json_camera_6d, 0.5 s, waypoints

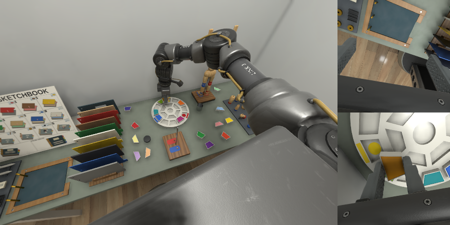R -20 -86 782, 0 60 80, 8 80 -60, 29. L -569 111 329, 0 60 80, 91 -34 25, 110. Base. Head -25 53. Camera 638, 0 -60 -80
{"right": {"position": [-0.020, -0.086, 0.782], "rotation": [0.997, -0.064, 0.046, 0.078, 0.798, -0.598], "gripper": 0.029}, "left": {"position": [-0.569, 0.111, 0.329], "rotation": [-0.421, -0.725, 0.546, 0.907, -0.337, 0.253], "gripper": 0.110}, "base": [0.000, 0.000, 0.000], "head": [-0.434, 0.927]}

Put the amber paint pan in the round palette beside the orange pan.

{"right": {"position": [0.040, -0.097, 0.814], "rotation": [0.938, 0.278, -0.208, -0.348, 0.749, -0.564], "gripper": 0.024}, "left": {"position": [-0.571, 0.111, 0.328], "rotation": [-0.421, -0.725, 0.545, 0.907, -0.337, 0.253], "gripper": 0.110}, "base": [0.000, 0.000, 0.000], "head": [-0.433, 0.927]}
